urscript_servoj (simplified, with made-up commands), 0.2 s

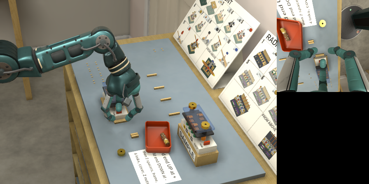R joints 30 18 87 -21 -76 -145, 446 -251 943, -5 7 -100, -41 91 8, 35, tips 0 -26 153, 22 13 152, -23 13 152. Torso joints 824. Base. Camera -174 -954 1737, 56 57 -61, 72 -69 2
servoj([0.5271, 0.3198, 1.5123, -0.3618, -1.3337, -2.5339])
rq_move(194)
set_thumb([0.000, -0.026, 0.153])
set_index([0.022, 0.013, 0.152])
set_middle([-0.023, 0.013, 0.152])
set_torso([0.824])
set_base([0.000, 0.000, 0.0000])

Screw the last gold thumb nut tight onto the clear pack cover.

servoj([0.6504, 0.2842, 1.4936, -0.2597, -1.1997, -2.7149])
rq_move(195)
set_thumb([0.000, -0.026, 0.152])
set_index([0.022, 0.012, 0.152])
set_base([0.000, 0.000, 0.0003])
